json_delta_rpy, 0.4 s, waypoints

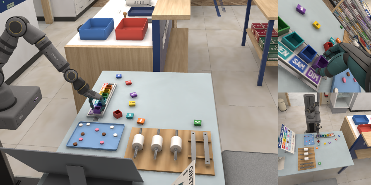R 512 98 878, 0 0 -100, 100 -3 0, 29, tips 12 19 105, 18 60 105, 3 61 105. Base. Camera 939 -1057 1682, -15 84 -51, 99 15 -5

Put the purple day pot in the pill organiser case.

{"arm": {"position": {"x": 0.7, "y": 0.2, "z": -5.4}, "grip": 0.18, "thumb": {"thumb_x": 1.8, "thumb_y": 16.1, "thumb_z": -3.5}, "index": {"index_x": -0.7, "index_y": -9.9, "index_z": -1.9}, "middle": {"middle_x": 0.2, "middle_y": -5.2, "middle_z": -1.3}}, "base": {"forward": -0.2, "left": -0.1, "turn_left": 0.0}}
